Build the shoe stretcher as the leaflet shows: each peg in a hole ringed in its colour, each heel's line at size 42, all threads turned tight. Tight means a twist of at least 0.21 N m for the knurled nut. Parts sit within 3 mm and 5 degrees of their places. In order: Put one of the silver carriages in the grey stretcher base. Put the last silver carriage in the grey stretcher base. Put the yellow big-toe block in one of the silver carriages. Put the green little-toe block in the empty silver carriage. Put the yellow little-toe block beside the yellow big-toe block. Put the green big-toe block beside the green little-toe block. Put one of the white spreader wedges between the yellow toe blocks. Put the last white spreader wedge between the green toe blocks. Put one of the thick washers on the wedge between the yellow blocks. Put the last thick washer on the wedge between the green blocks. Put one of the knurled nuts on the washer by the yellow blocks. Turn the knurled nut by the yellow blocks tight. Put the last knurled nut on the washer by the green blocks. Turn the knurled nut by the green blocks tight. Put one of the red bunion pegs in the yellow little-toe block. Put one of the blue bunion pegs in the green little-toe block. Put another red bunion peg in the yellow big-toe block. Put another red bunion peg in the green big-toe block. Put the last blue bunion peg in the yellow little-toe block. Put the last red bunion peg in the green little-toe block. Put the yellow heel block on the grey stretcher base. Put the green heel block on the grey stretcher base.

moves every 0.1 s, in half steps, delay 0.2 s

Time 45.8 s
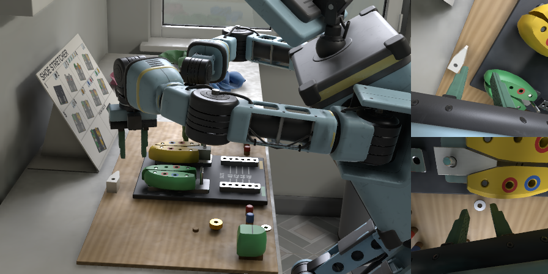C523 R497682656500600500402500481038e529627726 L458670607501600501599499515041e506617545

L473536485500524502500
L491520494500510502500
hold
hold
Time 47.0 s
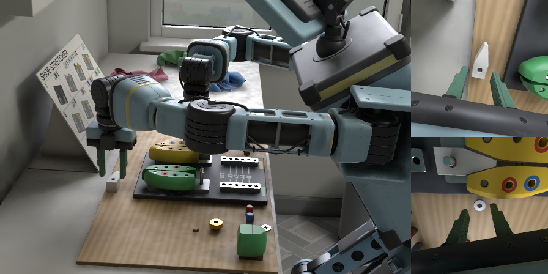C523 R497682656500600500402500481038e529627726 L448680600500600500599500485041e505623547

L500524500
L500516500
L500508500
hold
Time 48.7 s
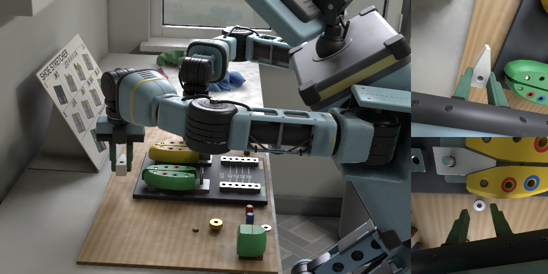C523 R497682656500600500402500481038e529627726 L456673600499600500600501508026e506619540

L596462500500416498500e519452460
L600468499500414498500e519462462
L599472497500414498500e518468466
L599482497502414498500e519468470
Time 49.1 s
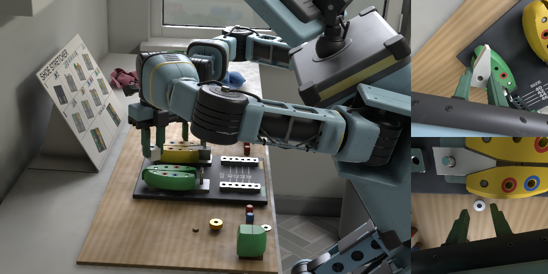C523 R497682656500600500402500481038e529627726 L479662600500600500573500569026e510607528

L595500498502418498500
L581518498500430498500
L551532500500456498500
L523536502500480498500
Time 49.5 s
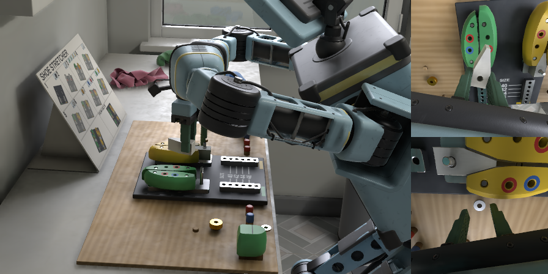C523 R497682656500600500402500481038e529627726 L499660599500600500520500598026e513602522

L506526501500492498500
L502508500500498500500
hold
hold
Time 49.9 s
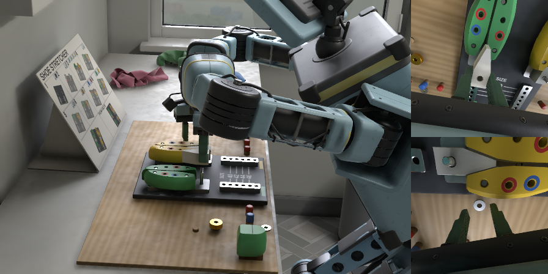C523 R497682656500600500402500481038e529627726 L504666599501600500504500600026e513604522

R500510500 L500508500
R500518498 L500516500502500498500
R500522498 L500520500
R500520500 L500522500
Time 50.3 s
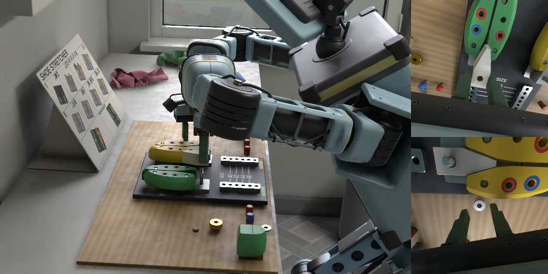C523 R497683656500600500402500481038e529627726 L504666599501600500505500600026e513604522

R500516500 L502526500
R500512500 L500530500
R500508500 L500534500
L500536500e496510503
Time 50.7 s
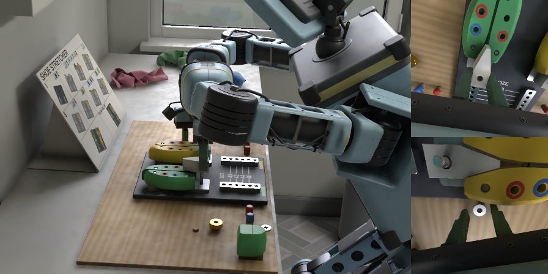C523 R497687656500600500402500481038e529630726 L504672599502600501505499600026e512608522

L500532500
L500522500
L502512500
L500504500
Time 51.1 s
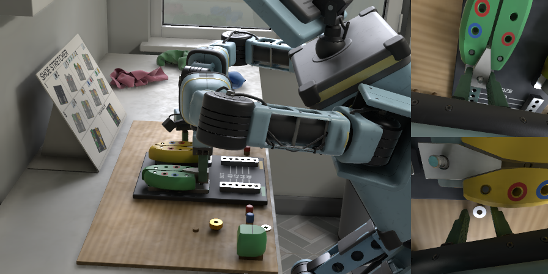C523 R497688656500600500402500481038e529630726 L504679599502600501505499600026e511611523

hold
hold
R500500500500500500462 L500502500500500498510
hold
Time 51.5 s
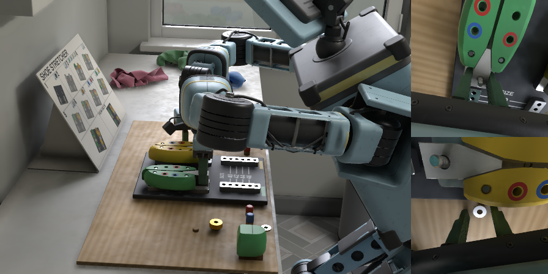C523 R497688656500600500402500481038e529630726 L504680599501600501505499600026e511611523

hold
hold
hold
hold
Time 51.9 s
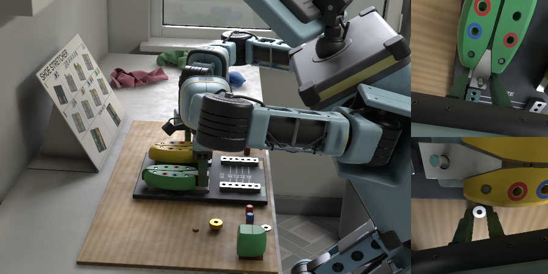C523 R497688656500600500402500481023e529630726 L504680599502600501505499600036e511611523

R498482500 L500486500
R498452500 L500458500
R495428497500492500500 L502436489
R490418490500478500500e491456485 L507430472
R477430476500454500500e482458471 L514452444500500500503
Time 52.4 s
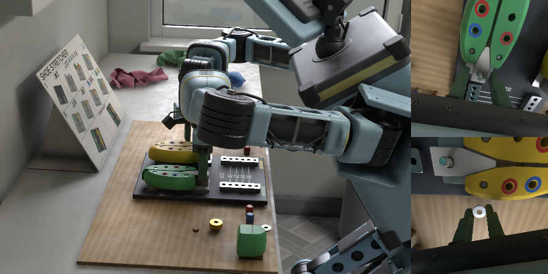C523 R497679656499600500402499479023e529626726 L504672598502600501505499600036e512607521

R460458463500426500500 L520490417500500502500
R453482456500410500500 L523522400
R450488453500404500500 L524534393
R450490455500406500500e471496445 L524536402e561524415
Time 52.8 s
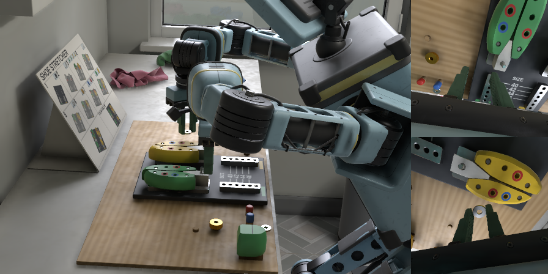C523 R491669650500600500419500442023e525621720 L507667585501600501505499600039e518605511

R455492458500412502500e475494446 L522538414498500500500
R463496467500426502500e484496460 L518536433
R473502475500444502500 L512536457
R483504485498466500500 L504526479
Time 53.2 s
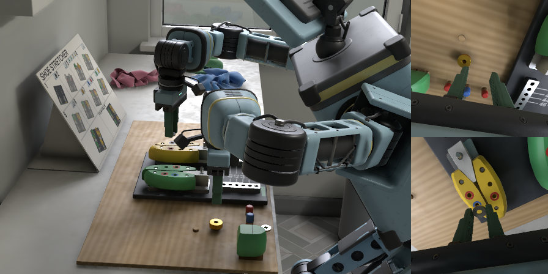C523 R481667641500600500473500404023e519621708 L512675565501600501505499600039e531611492

R491504496 L500512492
hold
hold
hold
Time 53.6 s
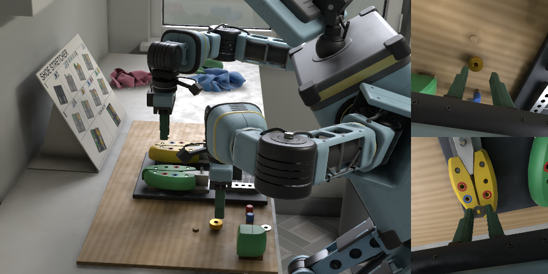C523 R478667638500600500493500400023e517621704 L513680560501600500505500600039e535615487

B495500500
B483500500
L504500501 B468500500
R508494498500500502500 B455500500
B450500500
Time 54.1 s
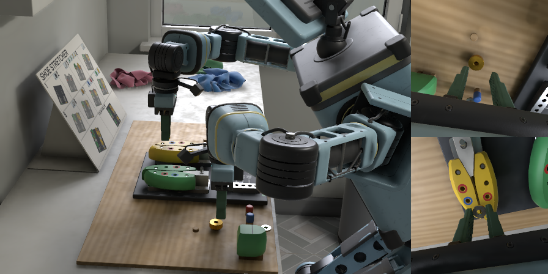C523 R479668638501600500493500400023e520621704 L515680560501600500505500600039e538615487

B454500500
B467500500
B485500500
hold
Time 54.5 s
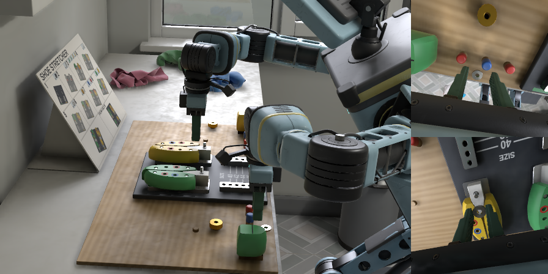C523 R501667637499600500493500400023e539621702 L536679559501600500505500600039e557615485

hold
R498502500
hold
hold
